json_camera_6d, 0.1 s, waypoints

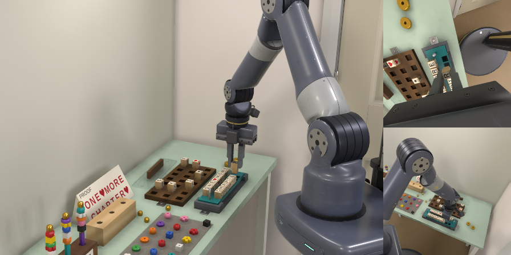R 129 105 1887, -2 94 35, 92 15 -37, 19. Base. Camera 836, 2 -94 -35
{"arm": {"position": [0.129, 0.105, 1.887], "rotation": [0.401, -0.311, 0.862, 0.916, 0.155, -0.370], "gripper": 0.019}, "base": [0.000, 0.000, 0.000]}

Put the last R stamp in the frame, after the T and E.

{"arm": {"position": [0.128, 0.125, 1.895], "rotation": [0.401, -0.312, 0.861, 0.916, 0.153, -0.371], "gripper": 0.000}, "base": [0.000, -0.001, 0.001]}
